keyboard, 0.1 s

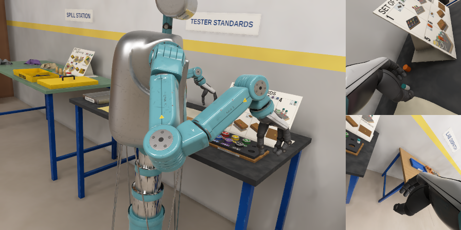R 316 325 750, 0 100 0, 97 0 24, 34, tips 15 23 125, 21 71 126, 4 72 125. L 267 445 1719, 0 100 -1, -100 0 -8, 42, tips 15 -18 125, 21 -75 125, 4 -75 125. Base. Camera 548, 2 30 95, 100 -8 0

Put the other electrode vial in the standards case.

L> d9 f8 w10 x1
